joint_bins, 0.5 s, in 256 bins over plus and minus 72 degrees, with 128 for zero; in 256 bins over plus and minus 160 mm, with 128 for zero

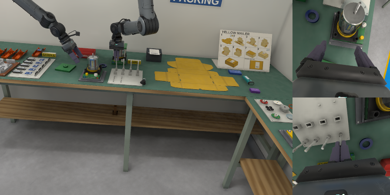R joints -14 15 -26 97 -29 -77 57, 271 -133 890, 0 0 -100, -1 100 0, 6. L joints 30 50 -103 105 -13 -17 -157, 185 101 906, 0 -55 -83, -100 -1 1, 86. Torso joints 689. Base. Camera -1240 -282 1501, 86 -5 -51, 0 -100 9

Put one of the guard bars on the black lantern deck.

132 122 108 138 136 111 139 0 125 115 151 121 70 78 222 135 128 128 128 128
